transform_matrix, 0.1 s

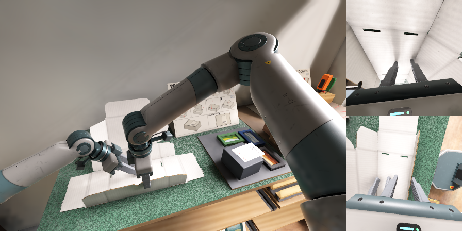R 524 -37 67, 14 -2 -99, -99 3 -14, 47. L 623 0 19, 14 -57 -81, 97 23 0, 45. Base. Camera 136 -25 574, 81 -25 -53, -29 -96 0
right matrix: -0.032 -0.990 0.140 0.524 -0.999 0.030 -0.018 -0.037 0.013 -0.141 -0.990 0.067; gripper: 0.047
left matrix: -0.185 0.973 0.137 0.623 0.788 0.230 -0.571 0.000 -0.587 0.003 -0.809 0.019; gripper: 0.045
base: 0.000 0.000 0.000

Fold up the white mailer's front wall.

right matrix: -0.027 -0.994 0.105 0.562 -1.000 0.026 -0.011 -0.037 0.008 -0.106 -0.994 0.058; gripper: 0.046
left matrix: -0.189 0.973 0.133 0.622 0.800 0.231 -0.554 0.000 -0.570 0.001 -0.822 0.002
